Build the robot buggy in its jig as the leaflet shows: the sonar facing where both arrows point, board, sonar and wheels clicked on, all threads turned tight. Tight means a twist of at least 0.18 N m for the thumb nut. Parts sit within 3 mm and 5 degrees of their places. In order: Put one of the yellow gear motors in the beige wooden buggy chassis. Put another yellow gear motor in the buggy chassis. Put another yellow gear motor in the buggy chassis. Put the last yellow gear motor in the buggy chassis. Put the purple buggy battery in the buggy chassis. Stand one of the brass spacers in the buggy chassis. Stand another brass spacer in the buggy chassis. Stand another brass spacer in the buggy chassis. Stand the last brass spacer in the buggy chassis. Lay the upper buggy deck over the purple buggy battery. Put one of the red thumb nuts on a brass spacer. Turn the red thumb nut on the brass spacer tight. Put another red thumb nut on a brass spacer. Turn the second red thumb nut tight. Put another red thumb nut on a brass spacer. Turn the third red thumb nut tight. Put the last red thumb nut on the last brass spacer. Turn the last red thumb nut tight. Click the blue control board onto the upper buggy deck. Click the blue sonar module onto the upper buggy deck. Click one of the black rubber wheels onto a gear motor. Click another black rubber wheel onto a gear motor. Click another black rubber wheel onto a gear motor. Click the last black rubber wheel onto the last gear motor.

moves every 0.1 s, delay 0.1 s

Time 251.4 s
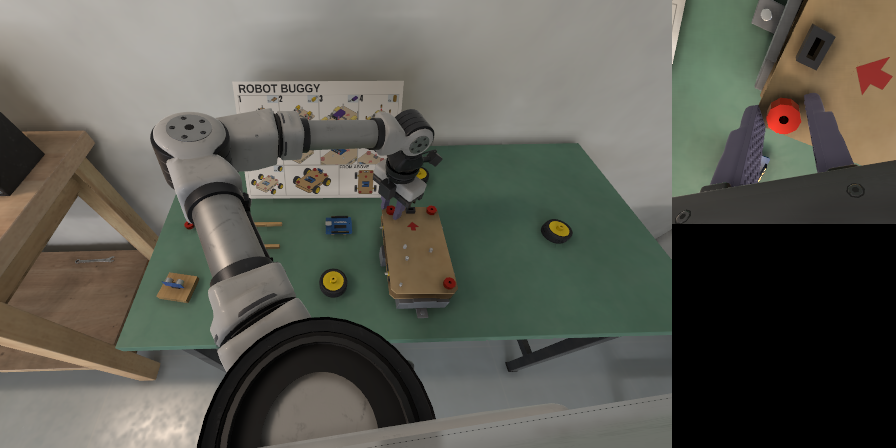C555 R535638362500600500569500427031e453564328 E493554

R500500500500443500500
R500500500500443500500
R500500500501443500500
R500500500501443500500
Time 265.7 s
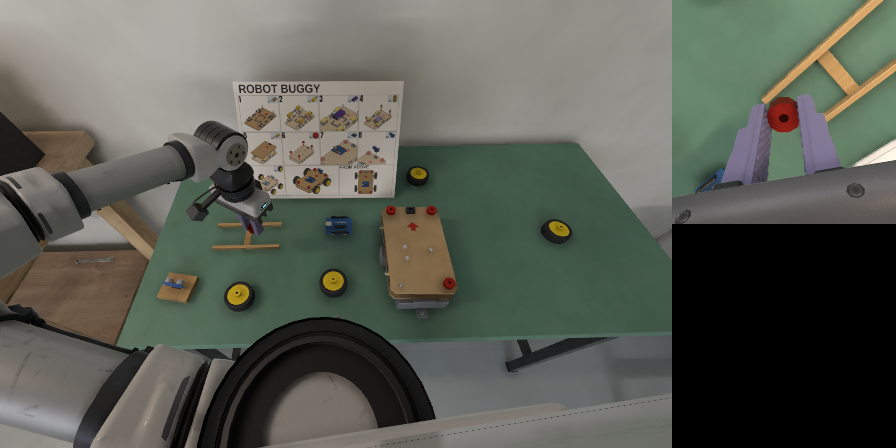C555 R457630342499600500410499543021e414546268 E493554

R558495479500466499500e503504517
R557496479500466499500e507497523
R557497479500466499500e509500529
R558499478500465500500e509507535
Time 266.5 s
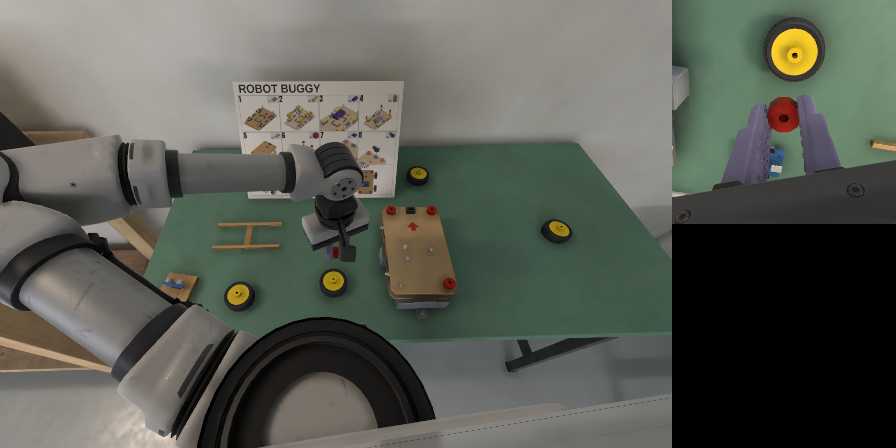C555 R503629325500600500412500452021e422546290 E493554

R557505478500465500500e537513556
R554506479500467499500e538517552
R548506482500471499500
R537506486500477500500
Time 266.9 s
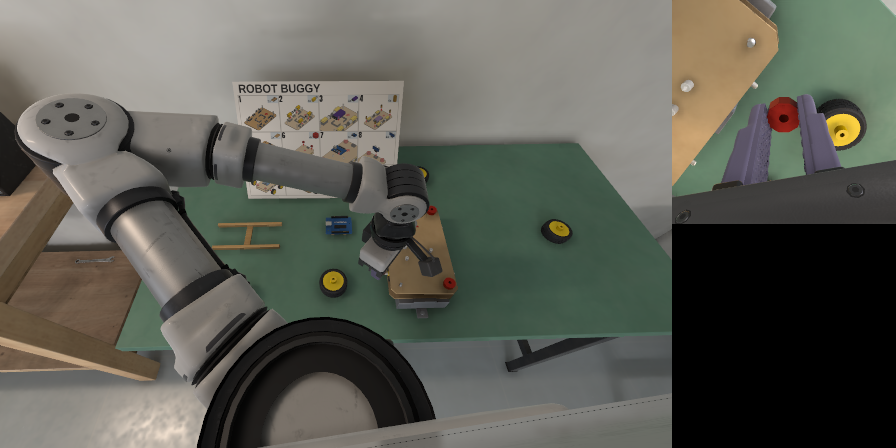C555 R525631317500600501442500419021e437548312 E493554

R525504491500484500500
R514502495500491500500
hold
R501500499
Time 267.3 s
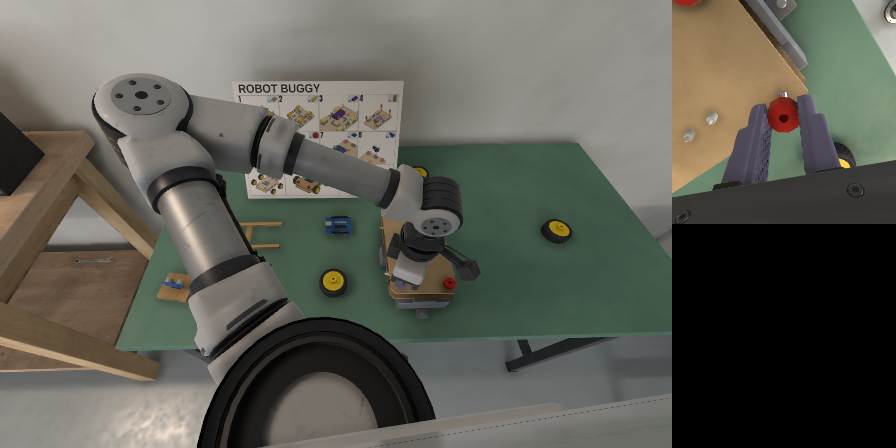C555 R535632313499600500459500409021e449548322 E493554

hold
hold
R500503500
R499505501
R499508501
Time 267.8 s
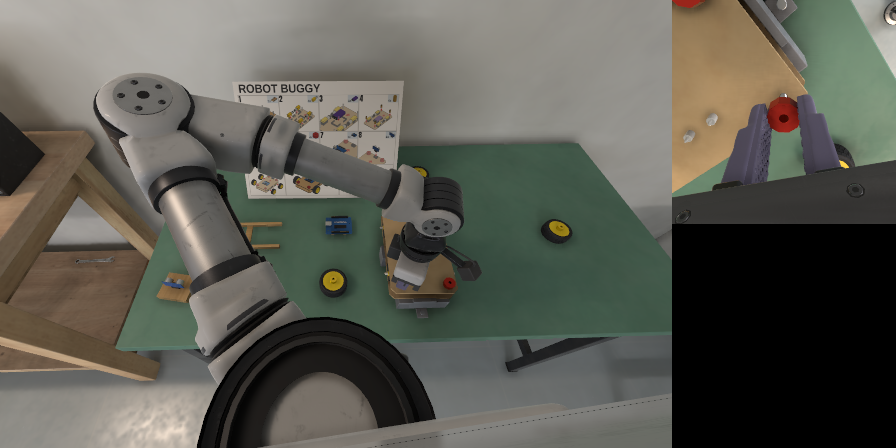C555 R535632313500600500459500409021e449548322 E493554

R499509501
R500509500
R500507500
R500505500
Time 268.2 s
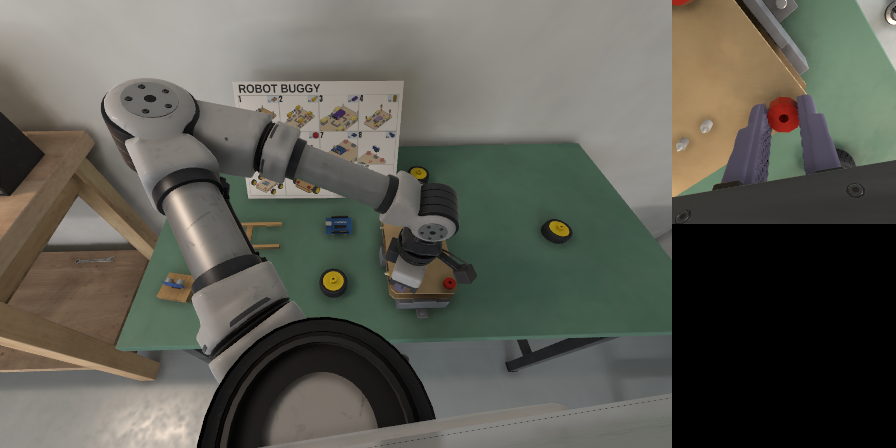C555 R534636314500600500459500409021e449550323 E493554

R500504501500504500500
R500502500500523500500
R500501500500544500500
R499501500500557500500
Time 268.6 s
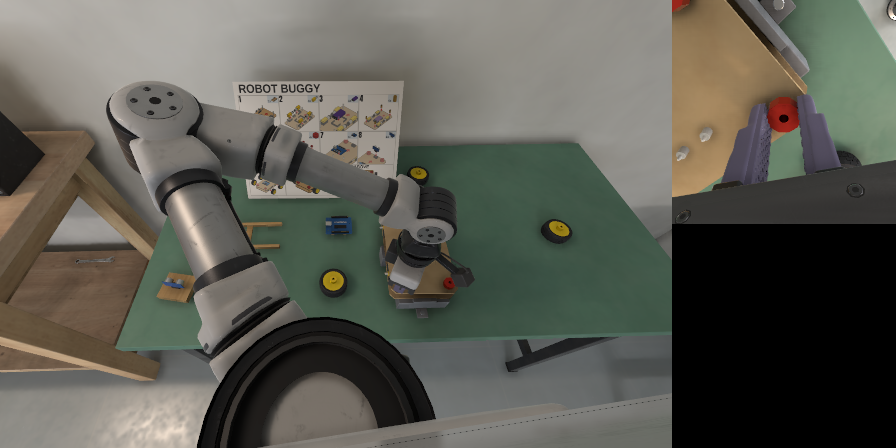C555 R535637314500600500449500414021e449551324 E493554

R499501500500560500500
R499501500500561500500
R500501500500561500500
R499501500500561500500
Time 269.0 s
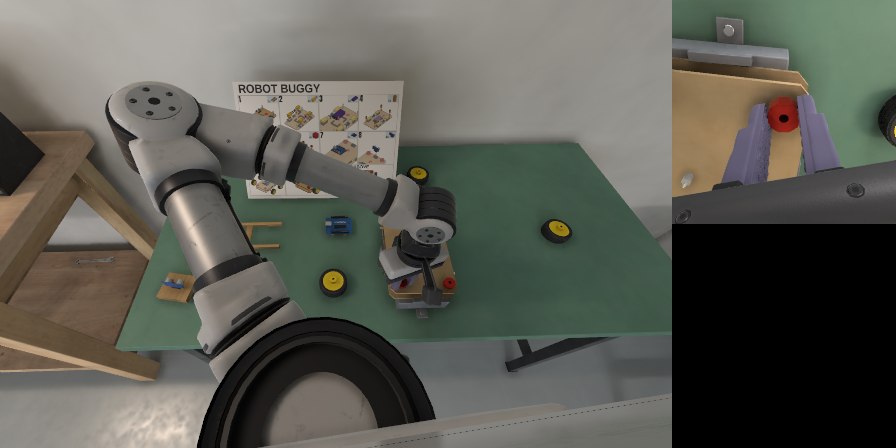C555 R534637314500600500403500476021e449551323 E493554

R499501500500561500500
R499501500500560500500
R499501500500560500500
R499501500500561501500
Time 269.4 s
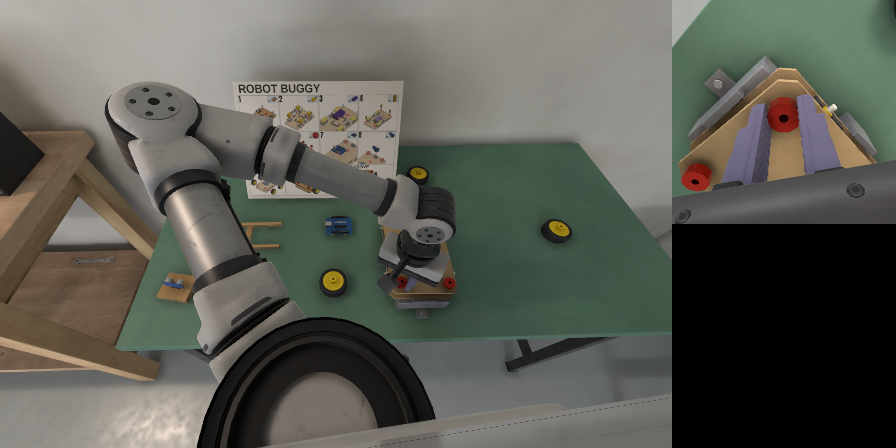C555 R535637314500600500417500556021e449551323 E493554

R499501500500561501500
R499501500500561500500
R499502500500560500500e499505500
R499502500500561501500
